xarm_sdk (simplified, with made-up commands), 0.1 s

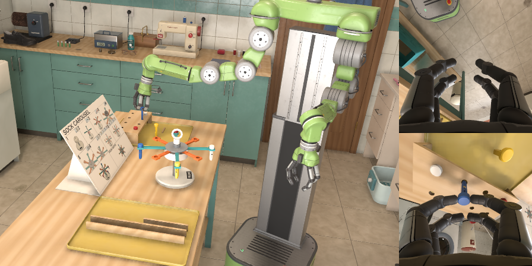R 290 -740 989, 19 -16 -97, 62 78 -1, 18, tips 19 -19 130, 18 15 131, -18 10 129, -18 -11 129. L 505 195 1002, 0 0 -100, 27 96 0, 35, tips 18 26 147, 18 -25 147, -18 -26 147, -18 26 147. Base. Camera 1868 487 1809, -79 -43 -43, -50 86 7
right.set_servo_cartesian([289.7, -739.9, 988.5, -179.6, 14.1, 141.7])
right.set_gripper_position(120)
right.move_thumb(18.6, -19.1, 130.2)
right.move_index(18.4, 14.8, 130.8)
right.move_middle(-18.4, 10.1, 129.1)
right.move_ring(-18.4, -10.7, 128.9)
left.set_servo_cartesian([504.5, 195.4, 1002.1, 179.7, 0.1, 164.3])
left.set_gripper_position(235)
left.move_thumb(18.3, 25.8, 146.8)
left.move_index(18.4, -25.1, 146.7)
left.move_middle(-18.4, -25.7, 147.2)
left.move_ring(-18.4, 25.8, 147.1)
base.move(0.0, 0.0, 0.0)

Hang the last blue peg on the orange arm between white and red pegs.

right.set_servo_cartesian([288.9, -739.7, 1000.4, -179.8, 13.8, 141.7])
right.set_gripper_position(19)
right.move_thumb(18.6, -16.8, 129.2)
right.move_index(18.4, 11.5, 129.5)
right.move_middle(-18.4, 9.9, 128.8)
right.move_ring(-18.4, -10.7, 129.9)
left.set_servo_cartesian([504.6, 195.3, 1002.1, 179.8, 0.1, 164.3])
left.move_index(18.4, -25.2, 146.6)
left.move_middle(-18.4, -25.8, 147.1)
base.move(-0.2, 0.0, 0.0)
